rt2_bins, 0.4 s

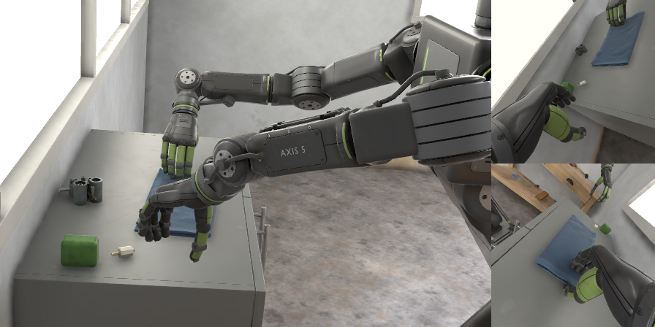R 528 -320 17, 1 12 -99, 7 99 12, 34, tips 15 23 124, 21 72 125, 4 72 125, -13 72 121, -28 74 109. L 531 187 104, 8 -7 -99, -71 70 -11, 59, tips 15 -10 125, 21 -83 126, 4 -83 125, -13 -84 122, -27 -86 109. Camera 525 1118 594, -9 -93 -35, -99 6 9

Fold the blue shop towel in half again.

0 129 127 128 127 127 128 177 128 131 128 128 125 128 128 125 128 128 125 128 128 123 128 128 128 128 128 128 128 99 128 128 128 128 128 128 128 128 128 128 128 128 128 128 128
